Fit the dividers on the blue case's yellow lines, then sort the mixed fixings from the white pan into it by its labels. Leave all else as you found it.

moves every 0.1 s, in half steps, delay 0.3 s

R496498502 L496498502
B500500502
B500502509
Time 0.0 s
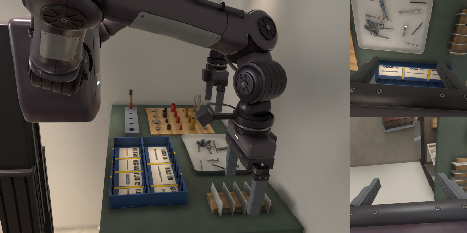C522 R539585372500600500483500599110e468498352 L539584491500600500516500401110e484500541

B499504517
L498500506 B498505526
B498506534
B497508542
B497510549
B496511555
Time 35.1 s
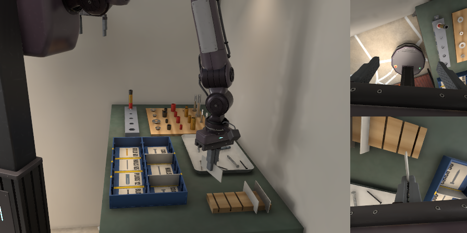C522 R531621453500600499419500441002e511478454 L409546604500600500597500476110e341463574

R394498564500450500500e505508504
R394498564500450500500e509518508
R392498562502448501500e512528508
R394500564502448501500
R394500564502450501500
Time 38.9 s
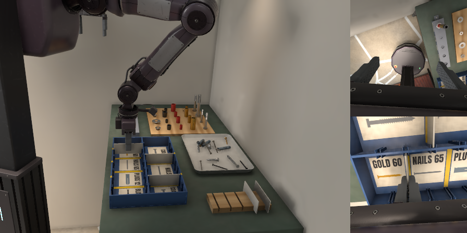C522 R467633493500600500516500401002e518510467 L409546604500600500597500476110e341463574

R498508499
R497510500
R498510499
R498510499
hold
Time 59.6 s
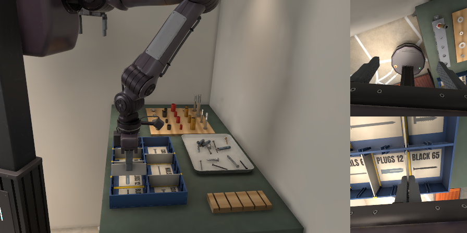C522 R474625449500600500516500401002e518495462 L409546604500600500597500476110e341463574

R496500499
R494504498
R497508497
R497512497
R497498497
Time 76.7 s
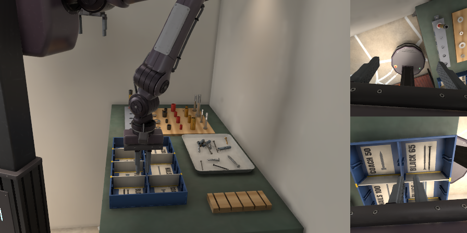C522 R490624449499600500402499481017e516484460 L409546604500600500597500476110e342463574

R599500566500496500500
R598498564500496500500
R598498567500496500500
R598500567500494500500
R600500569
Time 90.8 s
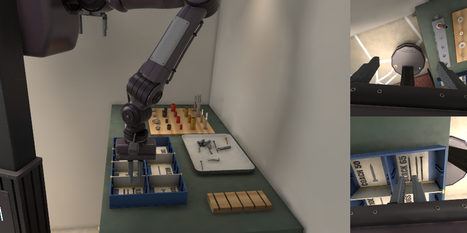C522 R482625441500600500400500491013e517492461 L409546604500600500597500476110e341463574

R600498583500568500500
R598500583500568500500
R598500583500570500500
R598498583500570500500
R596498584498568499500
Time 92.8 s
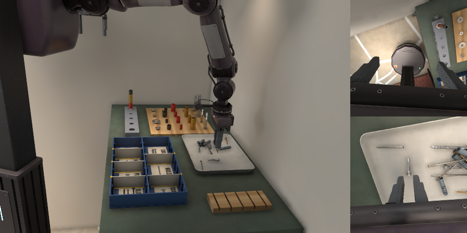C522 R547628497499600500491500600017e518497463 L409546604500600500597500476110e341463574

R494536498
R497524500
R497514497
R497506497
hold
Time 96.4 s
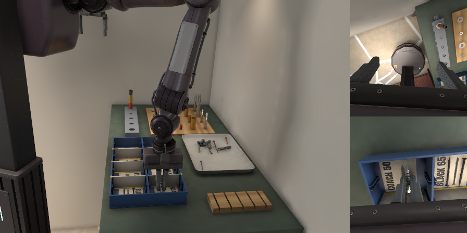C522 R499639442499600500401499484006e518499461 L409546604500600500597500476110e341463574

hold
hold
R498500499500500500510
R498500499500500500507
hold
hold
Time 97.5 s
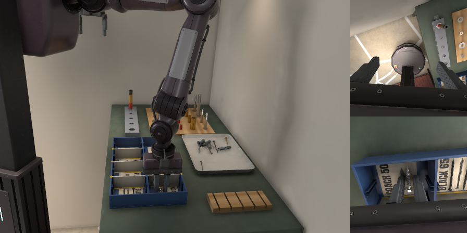C522 R499641442499600500401499484013e518501462 L409546604500600500597500476110e341463574

R503424505
R520432528501502498500
R547462565501506498500
R565486589500508500500
R574496597499510502500
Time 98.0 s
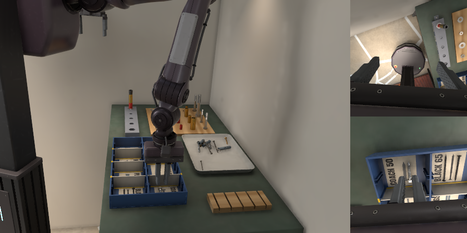C522 R500627443499600500401499484013e516483461 L409546604500600500597500476110e341463574

R576500598500510500500
R576500598500510500500
R568498592500508500500
R561498582500508500500
R548498566500506500500
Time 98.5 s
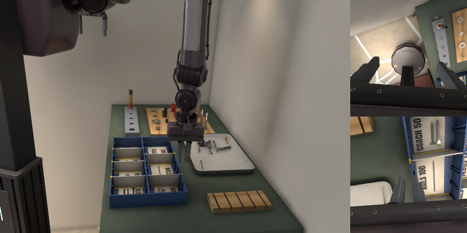C522 R522624471499600500400499493013e514480460 L409546604500600500597500476110e341463574

R534498549501504498500
R520498528
hold
hold
R497498497
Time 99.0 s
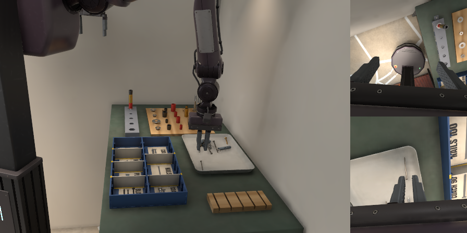C522 R534624488499600500400499498013e516485461 L409546604500600500597500476110e341463574

hold
R497510497
R498526496
R498544493
R498556490
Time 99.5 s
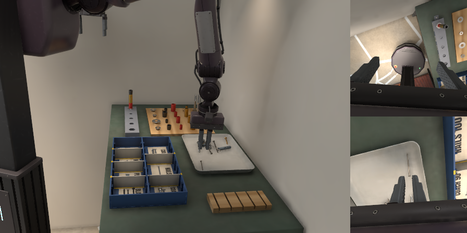C522 R535624488500600500400500498013e516486461 L409546604500600500597500476110e341463574

R498554490
R498542496
R497530497
R497520497
R498510499
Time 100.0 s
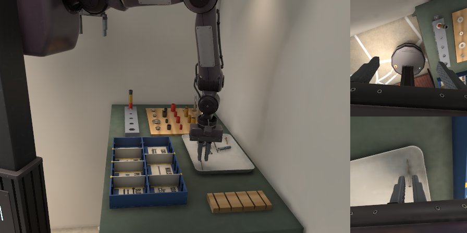C522 R535637487499600500400499498013e518498464 L409546604500600500597500476110e341463574

R497502500
hold
hold
R497500500500500500487
hold
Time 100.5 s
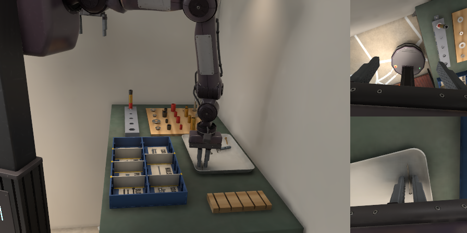C522 R535641486500600500400500498013e519501464 L409546604500600500597500476110e341463574

hold
hold
hold
hold
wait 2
R497478497
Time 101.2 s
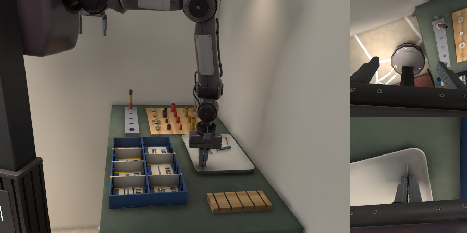C522 R535641487500600500400500498002e519501464 L409546604500600500597500476110e341463574

R496452499
R494428498
R481420497
R440442495500496500500e486448480
R399470491500494500500
R379488490500492500500
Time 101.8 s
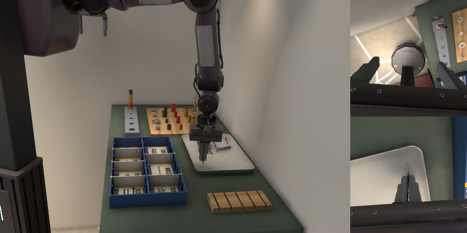C522 R533628486500600500400500498002e517488462 L409546604500600500597500476110e341463574

R373496490499492502500
R372500491500492503500
R372500491502492501500
R373498490500494500500
R372500489500494500500
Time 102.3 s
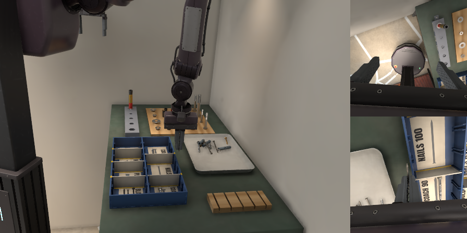C522 R505624485500600500400500492002e515484460 L409546604500600500597500476110e341463574

R378502491500492500500
R390510492500492500500
R430534495
R469556496
R491560498
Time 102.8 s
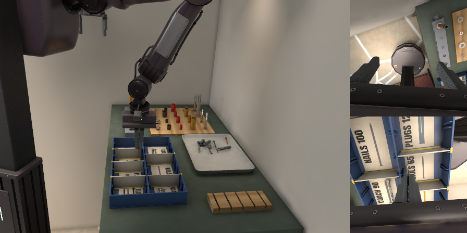C522 R468625482500600500401500484002e518498463 L409546604500600500597500476110e341463574

R497550497
R497538497
R497526497
R498512499
hold
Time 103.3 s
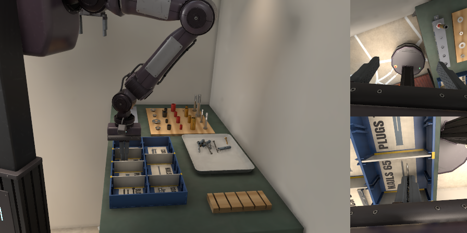C522 R465638482499600500401499484002e518513465 L409546604500600500597500476110e341463574

hold
hold
R498498499500500500511
hold
hold
R497500497
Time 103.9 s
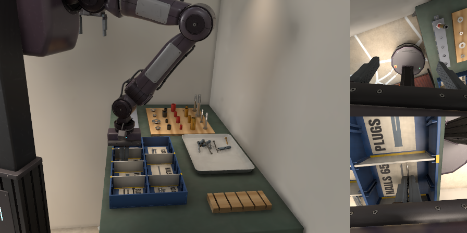C522 R465641482499600500401499484002e517515466 L409546604500600500597500476110e341463574

hold
hold
R498486499
R498464499
R500442500
R503426503
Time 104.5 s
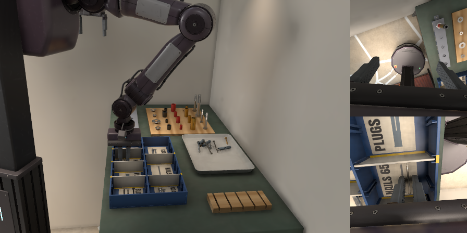C522 R465641482499600500401499484013e518514465 L409546604500600500597500476110e341463574

R528432517501500498504
R566460537501500496500
R596484555
R608494562501502496500
R609498561501502496500
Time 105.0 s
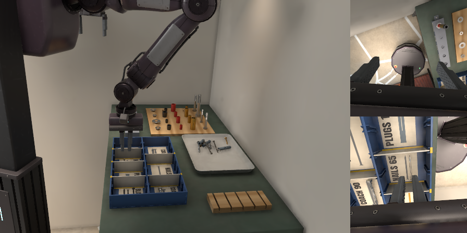C522 R470625485500600500401500484013e518496463 L409546604500600500597500476110e341463574

R609500561501502496500
R608498562500502494500
R605498562500502494500
R608498562501502496500
R608500562502500494500
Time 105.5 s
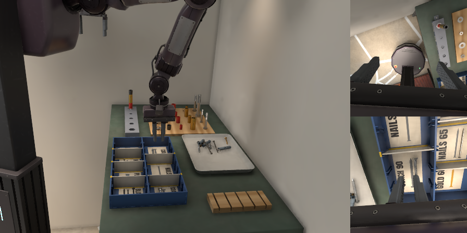C522 R500624502504600501401504485017e518493462 L409546604500600500597500476110e341463574

R608500562502500494500
R606498561501502496500
R606498561500502494500
R606498561501502493500
R602498557
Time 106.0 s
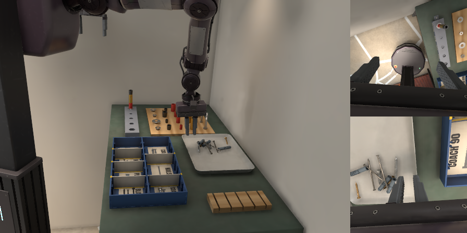C522 R531624520508600502401508487017e519503467 L409546604500600500597500476110e341463574

R591498551501500496500e497554561
R574498540501500496500
R552496529501502496500
R528496514
R510496504500500497500
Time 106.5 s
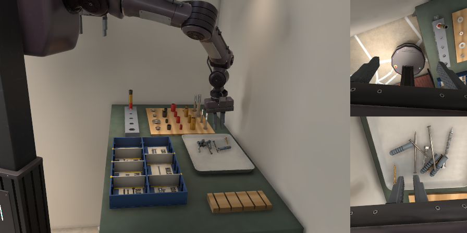C522 R559624536511599502401511488017e519517480 L409546604500600500597500476110e341463574

hold
hold
hold
R500516497
R501536493
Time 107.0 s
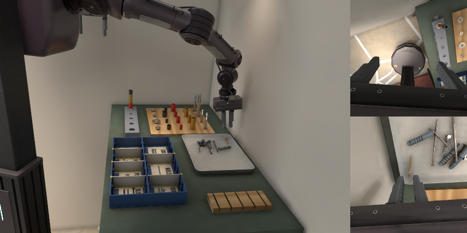C522 R564624539513599502402513488017e518519484 L409546604500600500597500476110e341463574

R499550492
R501554493
R498548496
R497534497
R497522497
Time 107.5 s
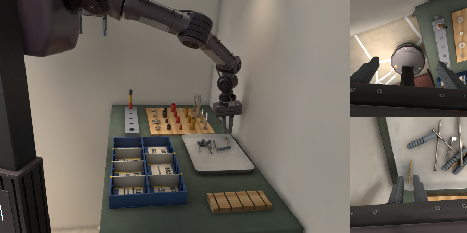C522 R565633538513599502402513488017e516525488 L409546604500600500597500476110e341463574

R497514497
R497504497
hold
hold
R497504497500500500483
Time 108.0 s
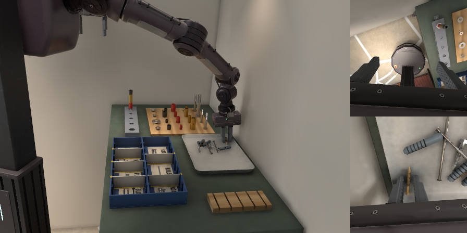C522 R565641538513599502402513488017e514529491 L408546604500600500597500476110e341463574

hold
hold
hold
hold
hold
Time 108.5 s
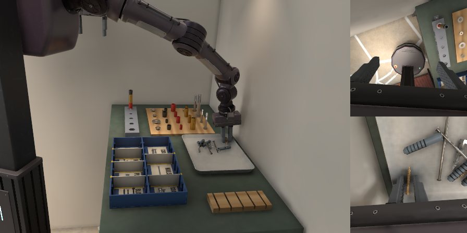C522 R565641538512599502401513488013e514530492 L409546604500600500597500476110e341463574

hold
hold
R497480497
R497454497
R494430498
R483420493
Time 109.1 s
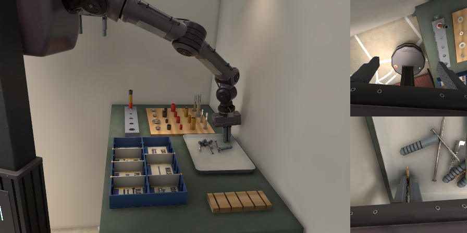C522 R565641538513599502402513488004e515529490 L409546604500600500597500476110e341463574

R446436479
R407462466500498503500
R387484459499498504500
R380494458498498506500
R378500457499498507500
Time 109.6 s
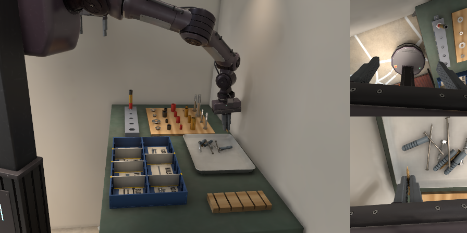C522 R558625536513599502402513488004e519514476 L409546604500600500597500476110e341463574

R380500458500498506500
R380500458500498506500
R377498456498498506500
R378498457499500504500
R380498458499500504500
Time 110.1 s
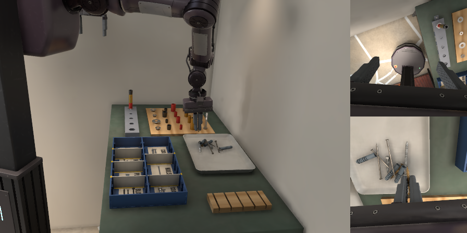C522 R525623524509600502401509486004e519503467 L409546604500600500597500476110e341463574

R380498458500498506500
R381500457500498506500
R381500457498498506500
R380500458499498504500
R387504459499498504500
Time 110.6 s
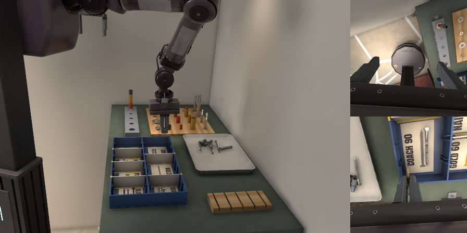C522 R492623513504600501401504485004e519502466 L409546604500600500597500476110e341463574

R400512466499498504500
R439536479500500503500
R475558489e494546516
R495558496
R500548500
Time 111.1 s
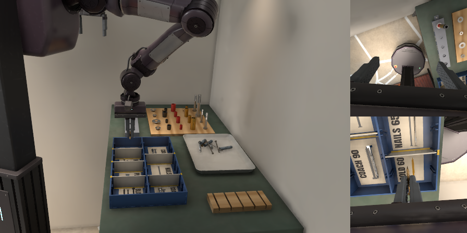C522 R462626503500600500401500484004e518515469 L409546604500600500597500476110e341463574

R497536497
R496526499
R498512499
R498502499
hold
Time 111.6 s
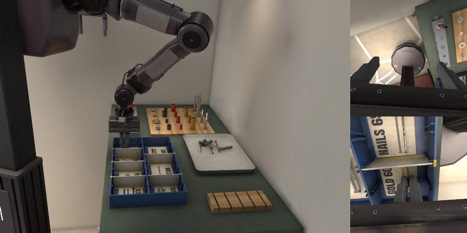C522 R461640502500600500401500484004e516523471 L409546604500600500597500476110e341463574

hold
R498500499500500500510
R497500497500500500509
R497498497
hold
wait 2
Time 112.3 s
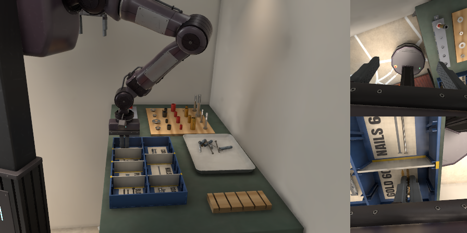C522 R461641502500600500401499484008e516524471 L409546604500600500597500476110e341463573

R498488499
R498466499
R500444500
R504426501
R530434505500498500500
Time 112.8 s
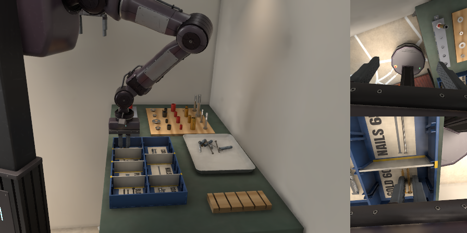C522 R461637502499600500401499484013e517521471 L409546604500600500597500476110e341463573

R575462512500496500500
R607484517500496500500
R619494519500496500500
R619498522500496500500
R619500522500496500500
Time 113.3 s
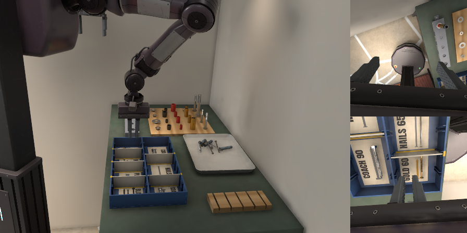C522 R480624505499600500402499481013e519504466 L409546604500600500597500476110e341463573

R618498521501496498500
R618498521501496498500
R620498520500494500500
R619500519498494499500
R610500520
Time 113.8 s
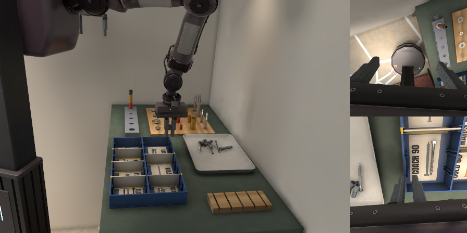C522 R514624512499600500403499477013e518496464 L409546604500600500597500476110e341463574

R599498518501498498500
R579498513501496498500
R553498509
R529498504
R511496499
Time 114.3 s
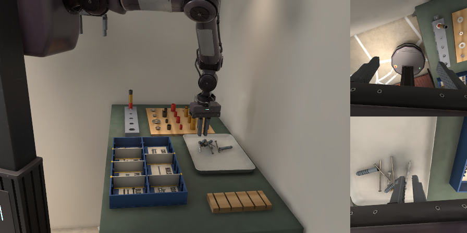C522 R540624516499600500404499474013e519502466 L409546604500600500597500476110e341463574

hold
R498498499500500500500
hold
hold
R500516497500502500500
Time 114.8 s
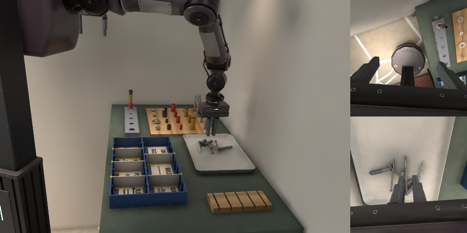C522 R544624517499600500404499473013e519504467 L409546604500600500597500476110e341463573

R504534495500506500500
R504548495500508500500
R504554495501506498500
R502548494498504499500
R500536497
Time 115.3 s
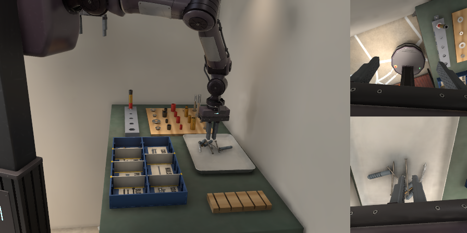C522 R545633517499600500403499478013e519509470 L409546604500600500597500476110e341463574

R498522499501500498500
R497514497
R497506497
hold
hold
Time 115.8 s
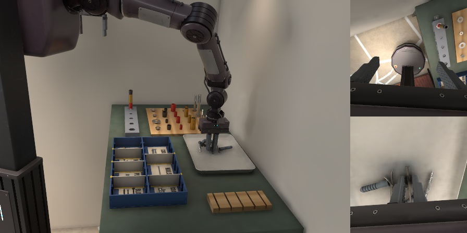C522 R546641517500600500402500479013e518516472 L409546604500600500597500476110e341463574

R498498499500500500487
hold
hold
hold
hold
hold
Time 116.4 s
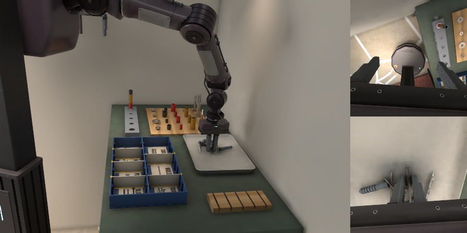C522 R546641517500600500402500479004e518517473 L409546604500600500597500476110e341463573

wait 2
R497484497
R497472497
R498466499
R497462500
R498454499
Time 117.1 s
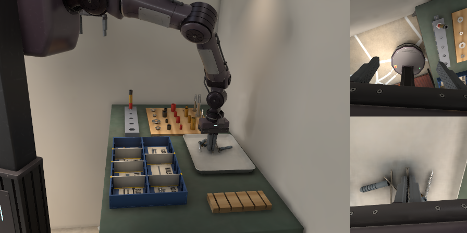C522 R546638516500600500402500479003e519514471 L409546604500600500597500476110e341463573

R497448497
R497452497
R497462497
R497478500
hold
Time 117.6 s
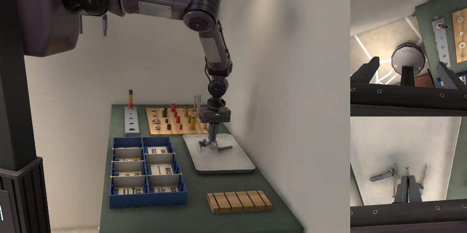C522 R546627516500600500402500479003e519505468 L409546604500600500597500476110e341463573

hold
hold
R482498481
R464498463500502500500
R447496443
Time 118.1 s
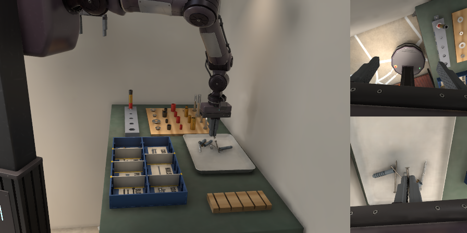C522 R545624516500600500402500479003e519504467 L409546604500600500597500476110e341463574

R433496428500502500500
R421498417e490450478
R413500411500502500500e487454475
R412498409e488456484
R412498409500502500500
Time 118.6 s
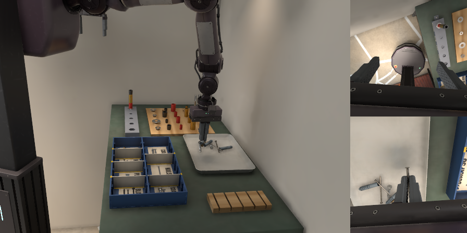C522 R528624498500600500402500480003e517491462 L409546604500600500597500476110e341463574

R412498409502504501500
R412500409
R416502413500502500500
R425510421
R451534449
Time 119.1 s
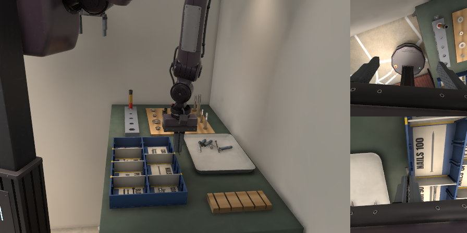C522 R507624476499600500402500483003e514481459 L409546604500600500597500476110e341463574

R477556477
R492558493
R498548499
R498536499
R496526499
